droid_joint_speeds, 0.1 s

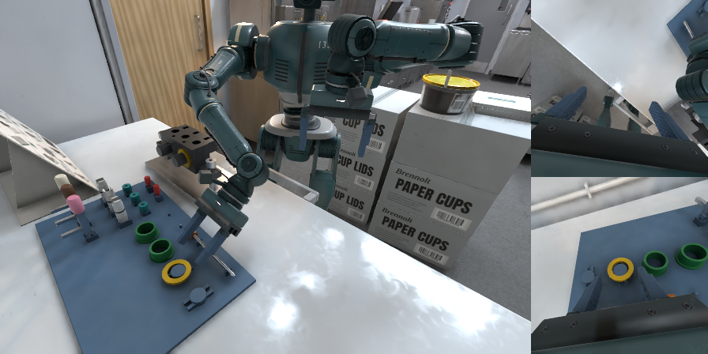R joints 82 7 -108 55 -143 73 101, 699 -145 58, 68 -45 -58, -55 -84 1, 62. L joints 108 25 -96 80 -75 95 -125, 515 110 234, 0 0 -100, 0 -100 0, 110. Torso joints 411. Base. Camera 1039 77 498, -81 -17 -56, -21 98 2

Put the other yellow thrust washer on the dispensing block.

[-0.12, -0.06, -0.02, -0.37, -0.08, -0.30, -0.03, 0.43, 0.00, -0.01, 0.00, -0.02, 0.00, 0.00, -0.01, 0.00, 0.000, 0.000, 0.000, 0.00]
